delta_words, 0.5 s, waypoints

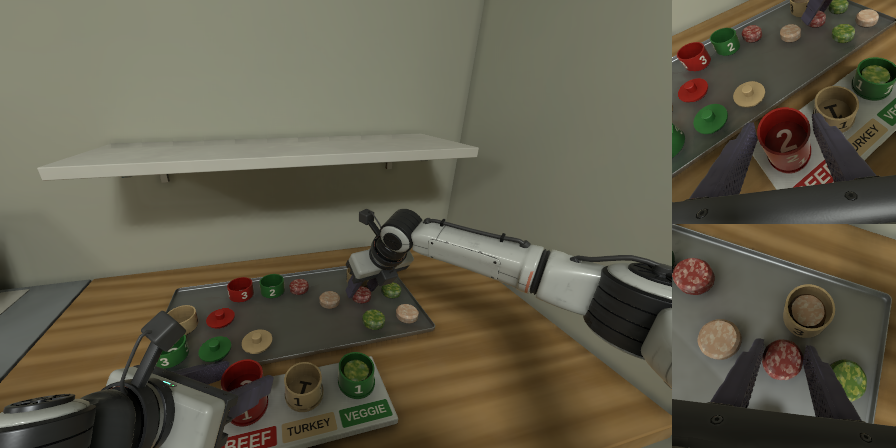R 61 435 579, -21 85 49, 91 -1 41, 48. L -140 387 296, 24 64 73, 95 0 -32, 68. Base. Camera 466, 0 41 91, 100 0 0

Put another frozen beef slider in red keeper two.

R left 35 up 43 near 43 ccw 5 close 5 L left 9 up 50 away 25 tipaway 1 cw 1
